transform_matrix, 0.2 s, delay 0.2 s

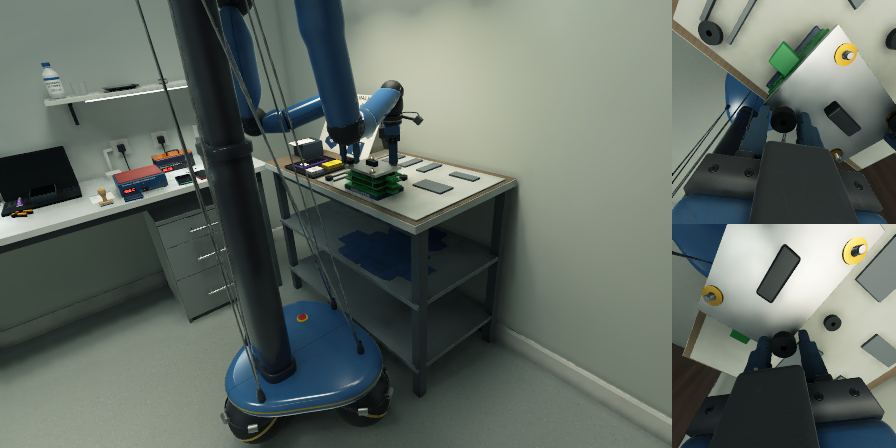R 444 -50 903, 0 0 -100, 70 71 0, 38. L 345 68 904, 0 0 -100, 52 -86 0, 38. Base. Camera -430 -992 1296, 49 75 -44, 81 -58 -10
right matrix: -0.714 0.700 -0.002 0.444 0.700 0.714 -0.003 -0.050 -0.001 -0.004 -1.000 0.903; gripper: 0.038
left matrix: 0.856 0.516 -0.001 0.345 0.516 -0.856 0.003 0.068 0.001 -0.003 -1.000 0.904; gripper: 0.038
base: 0.000 0.000 0.000

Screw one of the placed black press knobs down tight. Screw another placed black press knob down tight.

right matrix: -0.998 -0.063 0.001 0.444 -0.063 0.998 -0.004 -0.050 -0.001 -0.004 -1.000 0.903; gripper: 0.020
left matrix: 0.181 0.984 -0.004 0.344 0.984 -0.181 0.002 0.069 0.001 -0.004 -1.000 0.902; gripper: 0.020
